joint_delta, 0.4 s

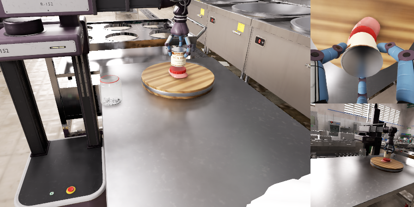R joints -89 115 118 0 -90 -3, 58 672 163, 0 0 -100, -4 100 0, 67, tips 0 -41 146, 35 20 146, -37 22 146. Torso joints 689. Camera 1130 309 529, -84 19 -51, 22 98 0

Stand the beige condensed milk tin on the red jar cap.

R497501501502501502485t500516496i479488493m522488494 T498
